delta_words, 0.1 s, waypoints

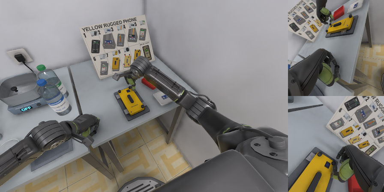R -77 498 503, 1 100 0, -49 0 87, 13, tips 17 27 106, 17 67 108, 6 43 74, -10 40 66, -21 39 60. L -223 534 249, 0 100 1, -26 1 -96, 3, tips 18 -33 107, 19 -58 108, 6 -45 62, -10 -43 55, -22 -42 50. Base. Head -23 49. Camera 537, 0 75 66, 100 0 0

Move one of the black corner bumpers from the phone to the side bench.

R down 4t500500500i500500500m500500501r500500500l500500500 L left 1 down 1 away 1 cw 1 tipleft 1 close 3t501493497i501506497m500500501r500500500l500500500 B500500500
